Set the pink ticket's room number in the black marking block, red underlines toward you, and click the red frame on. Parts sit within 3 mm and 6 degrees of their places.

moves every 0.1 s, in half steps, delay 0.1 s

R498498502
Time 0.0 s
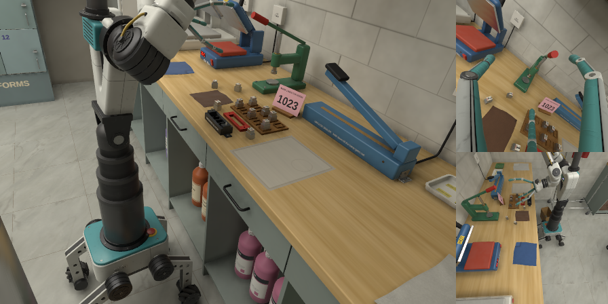C534 R495571575578529555560489421175t500404700i583548700m417548700e495495494

R498498502502500502500t500506500i495497500m505497500
R498500502505500505500t500512500i490494500m510494500
R498502502511500513500t500511500i490494500m510494500
R497504503519502523500t500511500i491495500m509495500
R499506506527504535500t500511500i490495500m510495500
R501510506535506547500t500511500i491495500m509495500
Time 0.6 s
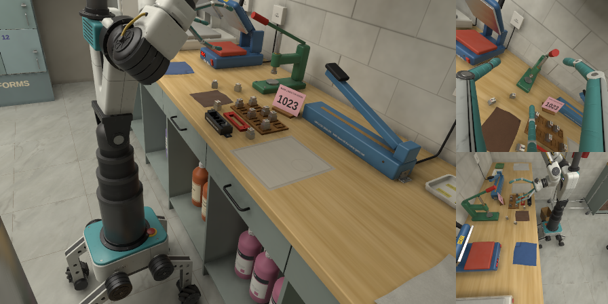C534 R495572576576531557561497421150t500419700i571541700m429541700e498496493

R502514509542508559500t500511500i491495500m509495500
R502516511548512570500t500511500i491494500m509494500
R503520513549518581500t500511500i491494500m509494500e598570458
R503522513548522587500t500511500i490494500m510494500
R503524515546528588500t500505500
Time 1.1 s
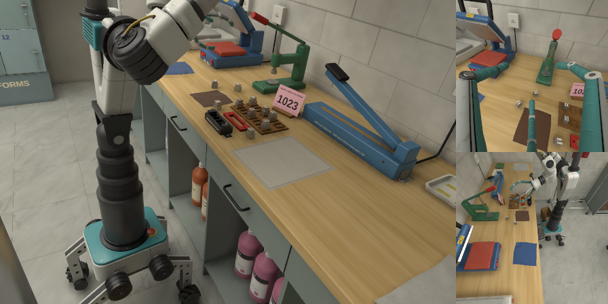C534 R495576578564544563545545423112t500438700i555531700m445531700e515506487

R503524515541530589500t500523498i471484497m529484497
R504526517537534590500t500501500i498499500m502499500
R504526517531538591500e568600464
R504528517525542590500e553594473
R502530517519546586500t500498500e542590477
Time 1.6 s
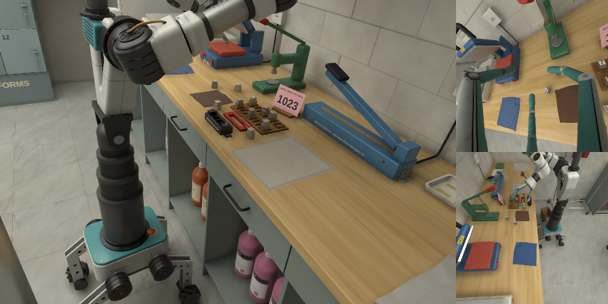C534 R495583581542562566478577440092t500446700i545526700m455526700e534529478

R502530519516548586500e537588484
R504532517510552582500
R504530519507554579500
R500536518501558576500
R501538521496560573500
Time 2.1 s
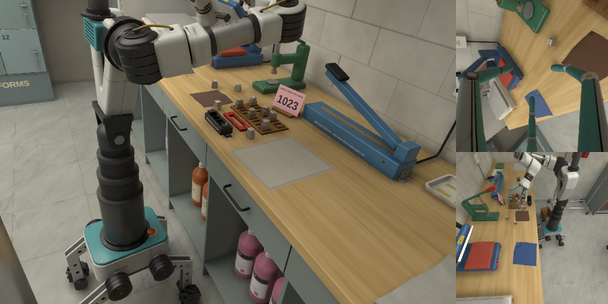C534 R495590584524575561424554464095t500445700i547527700m453527700e539543477

R503538521492564570500
R502536519489564565500
R500536518486566560500
R500534518484562552500
R500532516484558544500
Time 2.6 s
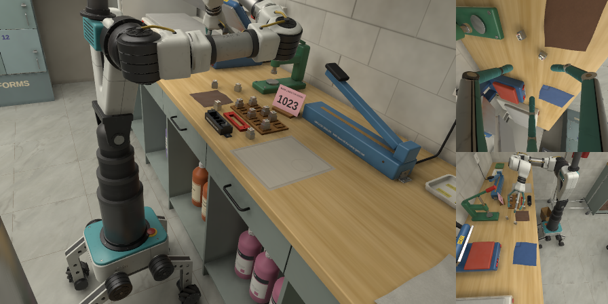C534 R495599588508587549400507505095t500445700i547527700m453527700e539555482

R499528514486548534500
R499522512488540526500
R498516508490530518500
R499510506493520511500
R497504503497512505500
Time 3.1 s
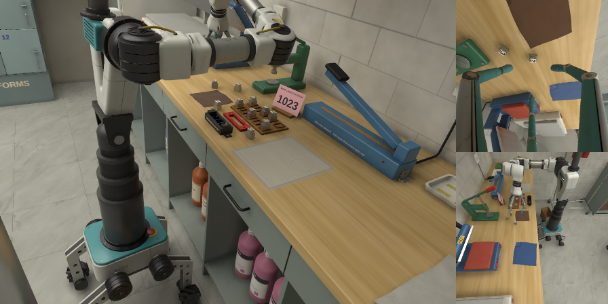C534 R495605590501592538409484539095t500445700i547527700m453527700e536560487

hold
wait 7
R496498501
R494498501
hold
hold
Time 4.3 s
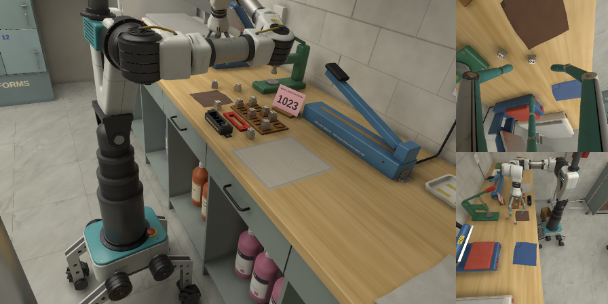C534 R494606590500593537412483544095t500445700i547527700m453527700e536561488

hold
hold
R498498502t500506500i495497500m505497500
R497498503t500511500i490494500m510494500
R496498507t500512500i490494500m510494500
R497498512498500502500t500512500i490494500m510494500
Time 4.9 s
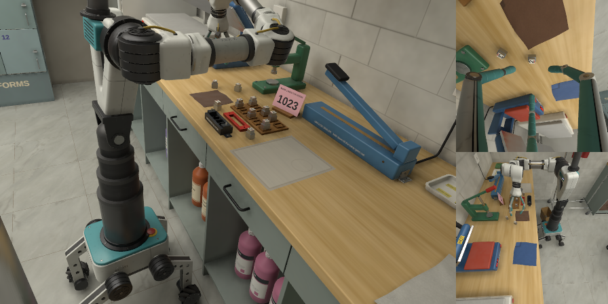C534 R494606590500593537412483544078t500454700i540523700m460523700e536561488

R496506516t500506500i495497500m505497500
R498516518t500513497i484491496m516491496
R496532520t500503500i498499500m502499500
R496546520t500505499i494497499m506497499
R496560518t500499501i503502501m497502501
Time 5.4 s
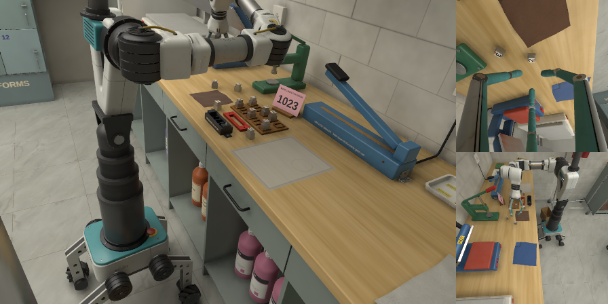C534 R494610594499593536412483544050t500468699i527516699m473516699e534563491

R496568516
R497568512i502501501m498501501e498532502
R498564508
R497550503
R498538502
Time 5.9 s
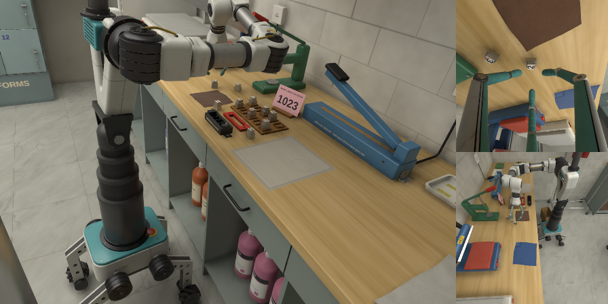C534 R494624596500593536412483544052t500468699i528516699m472516699e534569492

R498522502
hold
hold
hold
R496498499
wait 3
R498508502t500502500i498499500m502499500
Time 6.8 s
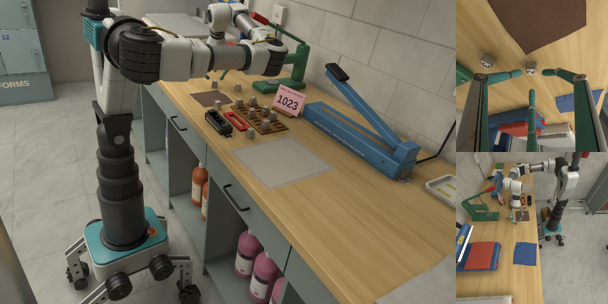C534 R494627596500593536412483544051t500468699i528516699m472516699e534571491

R500520502t500508500i493496500m507496500
R500528502t500511500i490494500m510494500
R500528500500502500500t500512500i490494500m510494500
R498520500t500502500i499499500m501499500
Rt500505499i494496498m506496498
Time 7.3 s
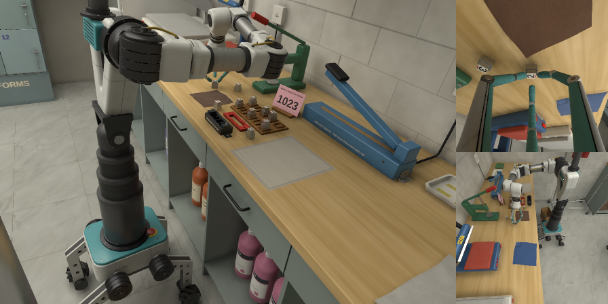C534 R494632596500593536412482544026t500481699i517510699m483510699e533573491

Rt500507498i491495497m509495497
hold
Ri493495498m505497499
Rt500505499i495493498
Rt500506499m502499500
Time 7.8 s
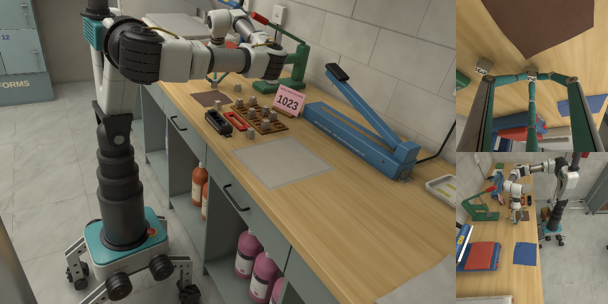C534 R494633596500593536412482545015t500484699i513510698m491505697e533574491

hold
hold
R498496500
R498484502i495492498
R498470500
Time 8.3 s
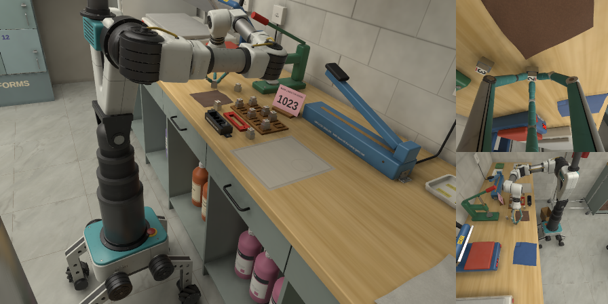C534 R494632596500593536412482545015t500484699i513509698m492505697e533574491

R497450493
R498438483498498498500
R500434463500494500500
R503440439500490500500
R506458409500486500500
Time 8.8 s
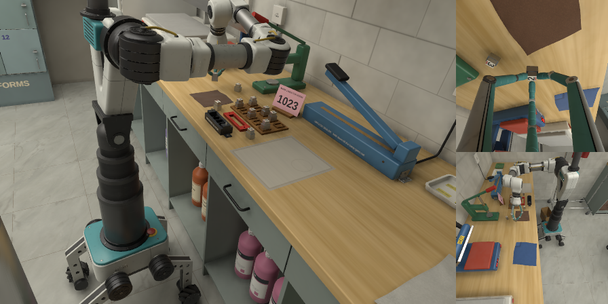C534 R495621591499593536411483542015t500484699i514509699m492505697e536568487

R510476383500482500500i495491498
R510490363500480500500
R512496349500478502500
R511498343498478502500
R511498343498476502500i493493497
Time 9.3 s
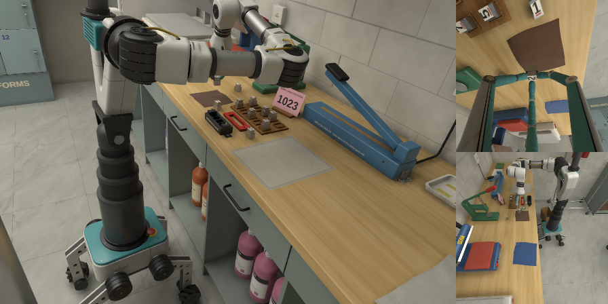C534 R497618563494593537406482529015t500484699i515508699m493504697e545570462

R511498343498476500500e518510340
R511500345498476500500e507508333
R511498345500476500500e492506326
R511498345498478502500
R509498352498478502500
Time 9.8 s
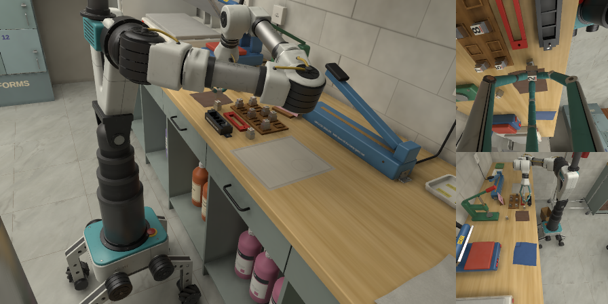C534 R500618533488593536403482514015t500484699i515508699m493504697e547571435

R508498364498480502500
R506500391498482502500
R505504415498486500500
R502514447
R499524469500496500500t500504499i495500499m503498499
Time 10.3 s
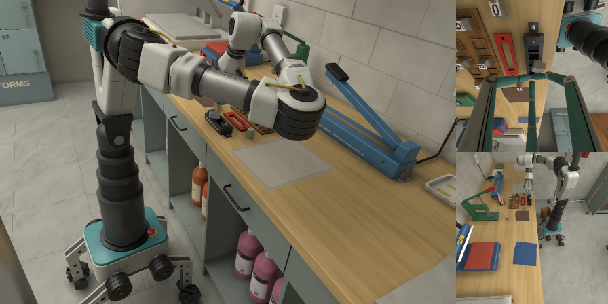C534 R501619507483593533402482502005t500489698i509501697m493504697e538572401

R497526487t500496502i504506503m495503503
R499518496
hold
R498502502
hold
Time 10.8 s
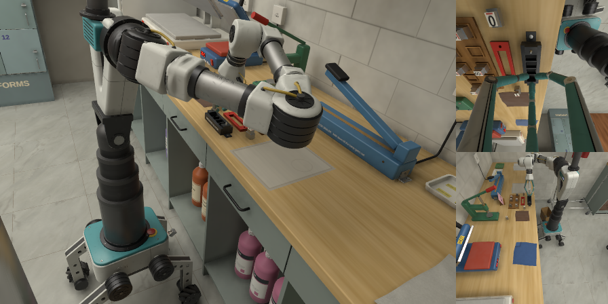C534 R501622505483593533402481501015t500486700i512507699m488507700e536573398

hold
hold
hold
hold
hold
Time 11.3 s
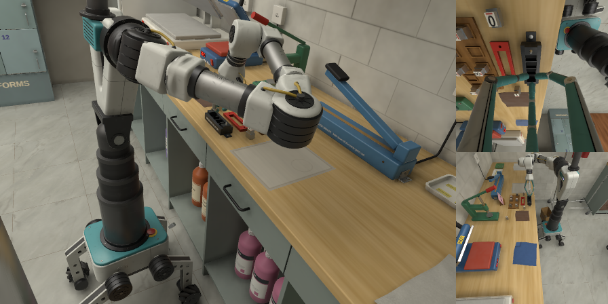C534 R501622505483593533402481501015t500486700i512507699m488507700e536573398

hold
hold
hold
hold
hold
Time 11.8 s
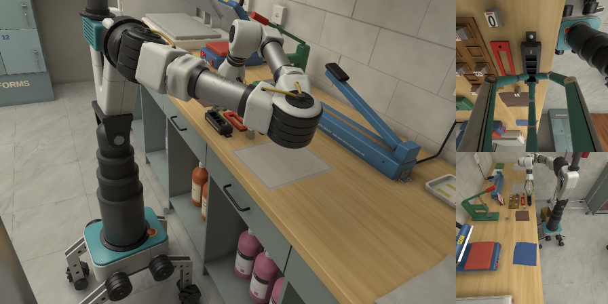C534 R501622505483593533402481501015t500486700i512507699m488507700e536573398

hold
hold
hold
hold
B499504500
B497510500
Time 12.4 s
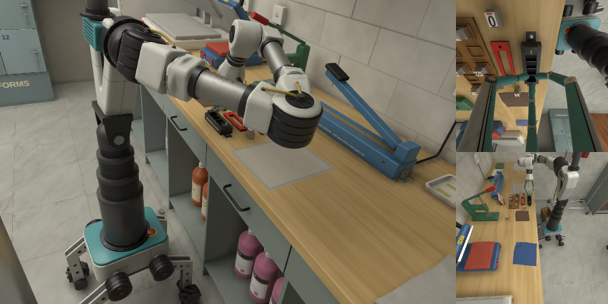C534 R501622505483593533402481501015t500486700i512507699m488507700e536573398

R495496503 B494518500
B492526500
B490533500
B488540500
B486545500
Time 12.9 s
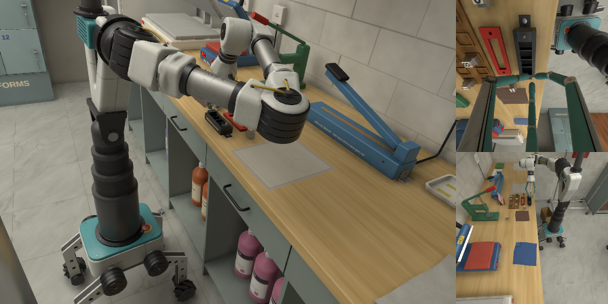C534 R494622511483593534402481501015t500485700i512507699m488507700e529573406

B485551500
B483555500
B482560500
B481563500
B480567500
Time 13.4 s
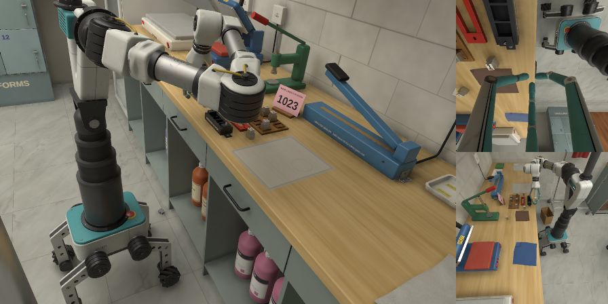C534 R472622530483593533402481501015t500485700i512507699m488507700e507573425

B479569500
B478571500
B478571500
B478570500
B479569500
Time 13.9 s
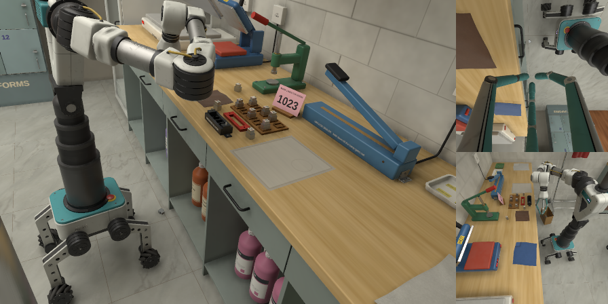C534 R440622558483593533402482501015t500485700i512507699m488507700e472573454

B479568500
B480565500
B481562500
B483557500
B484553500
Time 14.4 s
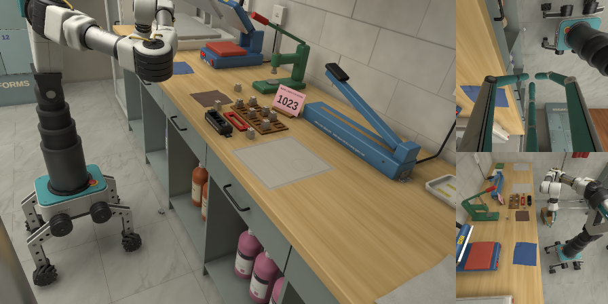C534 R415622579483593533402482501015t500485700i512507699m488507700e450573472

B486547500
B488541500
B490534500
B491528501
B493521501
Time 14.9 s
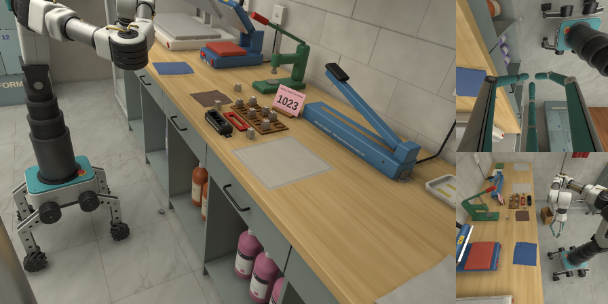C534 R396622595483593533402482501015t500485700i512507699m488507700e431573487

B496513500
hold
hold
hold
hold
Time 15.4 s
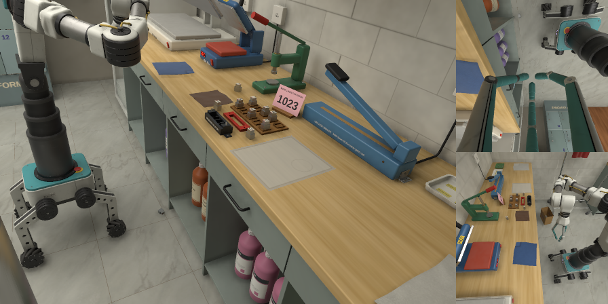C534 R391622599483593533402482501015t500485700i512507699m488507700e425573491

hold
hold
R495506503t500495500i504502500m495503500
R498516500t500490500i509505500m490505500
R500536498t500486500i513507500m487507500
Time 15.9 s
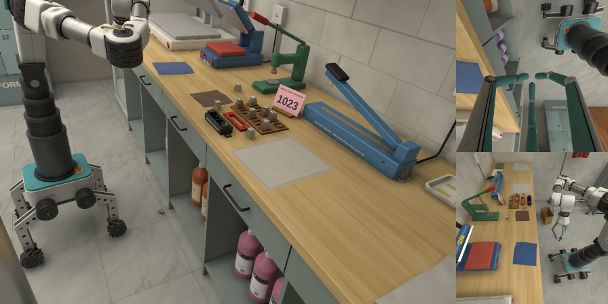C534 R391622599483593533402481501018t500484700i513508700m487508700e426573492

R502554498500502500500t500488500i511507500m489507500
R503580497498506498500
R505600497498510498500m497502500
R507626495497516495500
R511642498497522495500
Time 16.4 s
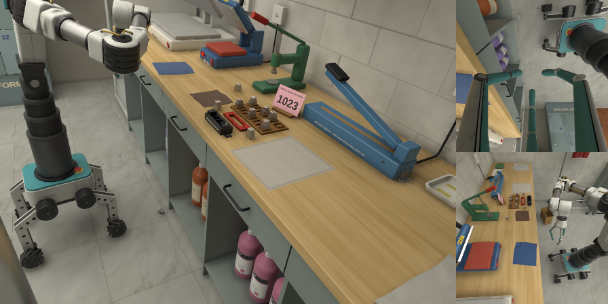C534 R392638599484593533402482504051t500468700i528516700m472516700e423580489

R513656499494528492500e488548499
R515660499494534492500
R516662502492538492500
R518664502492540492500
R520664502489540493500e490572535
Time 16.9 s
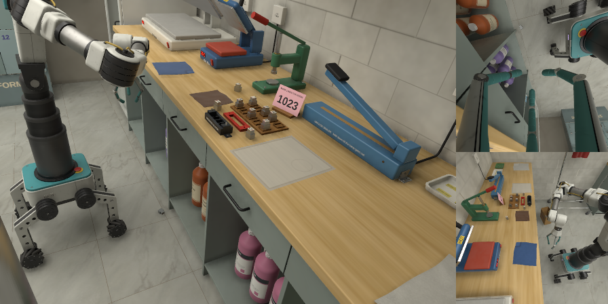C534 R396668598494595531404486524052t500468700i528516700m472516700e422589490

R523664505489540493500e489574541
R525662506489538495500e486576544
R527664506489536495500e483578547
R529662507490534498500e479578548
R529664507492530498500e474576550
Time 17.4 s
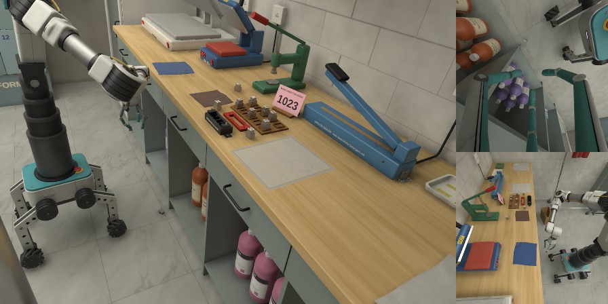C534 R402703599505597524414492551052t500468700i528516700m472516700e419605499

R531664507494524499500e472572551
R533664508496516499500e470570553
R535660510e469566556
R535656508e468564560
R533644508500502498500e467558562
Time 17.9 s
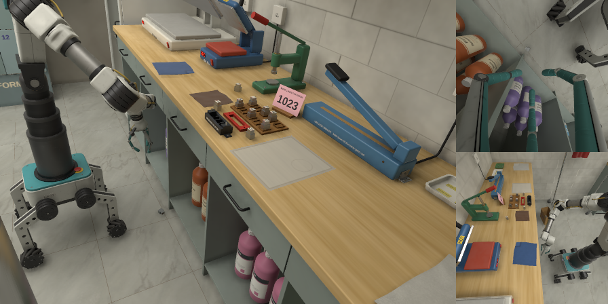C534 R411742600508598518424495564052t500468700i528516700m472516700e412624514

R529628507
R525604506
R521584505
R516558504
R509538504
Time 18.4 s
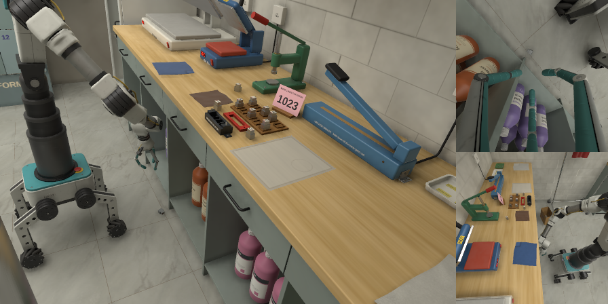C534 R416765602509598518424495565052t500468700i528516700m472516700e407632524

R503518503
hold
hold
hold
hold
hold
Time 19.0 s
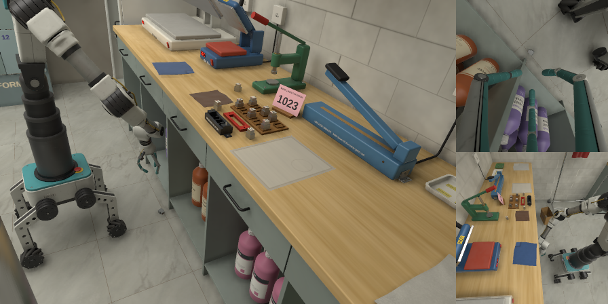C534 R418770602509598518424495565052t500468700i528516700m472516700e405634527

R500496500
R500496498
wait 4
R498504500
R496514499e493522494
R496526499e488542489
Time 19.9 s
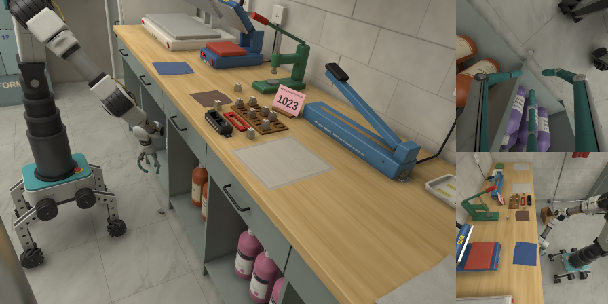C534 R418770602509598518424495565052t500468700i528516700m472516700e405634527

R495538497e487558483
R497548497e487566485
R496556499500500500500e486572489
R496564499e483576492
R496560499e489572493
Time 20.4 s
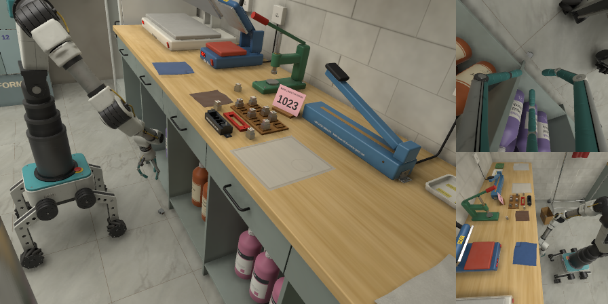C534 R417782601509598518424495565052t500468700i528516700m472516700e402648524

R497556497500500500500e494568492
R497552497e496564491
R498550500e498562491
R498546500500500500500e500562492
R498550500e498562491
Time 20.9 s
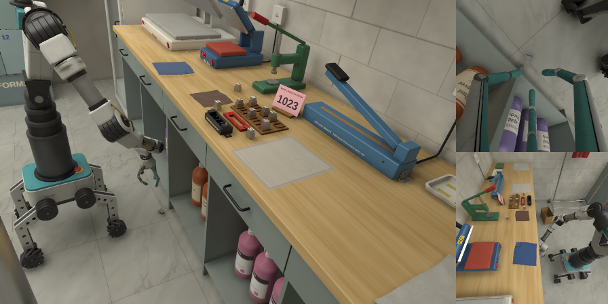C534 R416793601508598518424494565052t500468700i528516700m472516700e400660523

R496548499e498562491
R497550497498500500500e498562491
R497550497e498562491
R498550500e498564491
R498552500e498564491
